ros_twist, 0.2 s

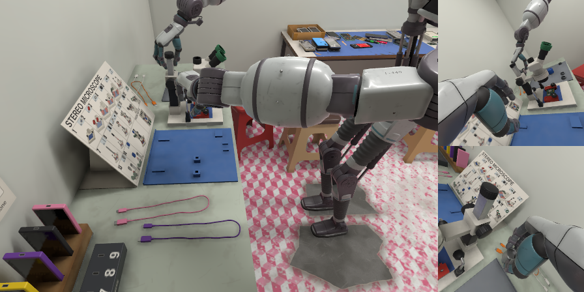R 894 -167 991, 4 -4 -100, 90 43 2, 25, tips 22 35 153, 34 81 154, 9 80 155. L 786 238 1026, 21 -37 -91, -45 78 -42, 47, tips 21 -24 153, 34 -92 155, 9 -92 154. Base. Camera 718 980 1478, -3 -76 -65, -100 4 -1

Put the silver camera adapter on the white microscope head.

right_twist: {linear: {x: -0.086, y: 0.093, z: 0.174}, angular: {x: -0.07, y: -0.07, z: -0.39}}
right_gripper: {position: 0.010}
right_thumb: {thumb_x: 0.000, thumb_y: 0.000, thumb_z: 0.000}
right_index: {index_x: 0.000, index_y: 0.000, index_z: 0.000}
right_middle: {middle_x: 0.000, middle_y: 0.000, middle_z: 0.000}
left_twist: {linear: {x: 0.000, y: 0.000, z: 0.000}, angular: {x: 0.00, y: 0.00, z: 0.00}}
left_gripper: {position: 0.047}
left_thumb: {thumb_x: 0.000, thumb_y: 0.000, thumb_z: 0.000}
left_index: {index_x: 0.000, index_y: 0.000, index_z: 0.000}
left_middle: {middle_x: 0.000, middle_y: 0.000, middle_z: 0.000}
cmd_vel: {linear: {x: 0.000, y: 0.000}, angular: {z: 0.00}}
